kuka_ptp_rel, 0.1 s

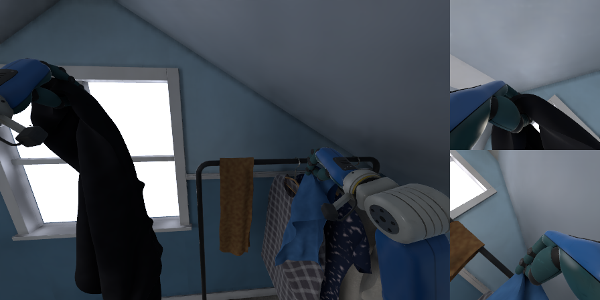R joints 36 32 16 140 21 -84 19, 552 -272 1539, 84 0 -54, 54 0 84, 0, tips 7 49 118, 19 34 119, 4 61 124. L joints 53 53 20 126 31 -71 26, 537 319 1737, 97 -1 -24, -24 0 -97, 2, tips 16 -43 122, 23 -58 127, 5 -62 125. Torso joints 864. Base. Head -3 14. Camera 152 -5 1704, 97 -5 -25, -5 -100 0

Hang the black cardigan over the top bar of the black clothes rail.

R: PTP_REL {A1 0.05, A2 -0.02, A3 -0.13, A4 -0.04, A5 -0.10, A6 0.00, A7 0.03}
L: PTP_REL {A1 -0.08, A2 -0.02, A3 0.05, A4 -0.07, A5 0.03, A6 0.10, A7 -0.06}
L: GRIP(0.0)
SET_base({forward 21.7, left 1.2, turn_left 0.30})
